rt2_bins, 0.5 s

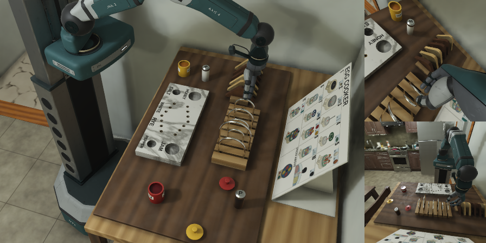R 637 201 120, 19 -57 -80, -25 76 -60, 18, tips 15 30 124, 21 64 125, 4 64 125. Base. Camera 1046 -739 1066, -40 55 -73, 81 59 0

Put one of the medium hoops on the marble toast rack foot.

0 129 124 117 128 128 128 239 128 133 128 128 123 129 128 122 128 128 128 128
